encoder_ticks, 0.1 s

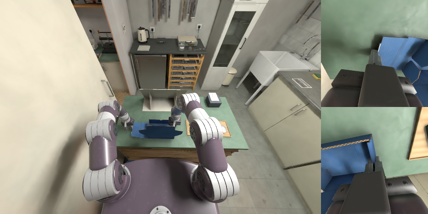R joints -10 63 24 71 1 24 11, 478 -113 927, -4 0 -100, -3 -100 0, 9. L joints 13 72 25 58 16 31 -28, 491 257 893, -5 -16 -99, -1 -99 16, 0. Torso joints 924. Base. Head 0 52. Camera 19 1 1793, 62 0 -79, 0 -100 0
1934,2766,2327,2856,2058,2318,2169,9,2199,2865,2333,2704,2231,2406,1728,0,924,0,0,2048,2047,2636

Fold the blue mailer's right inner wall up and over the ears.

1931,2774,2325,2850,2062,2320,2166,0,2244,2853,2337,2690,2365,2491,1573,0,923,0,0,2048,2048,2636
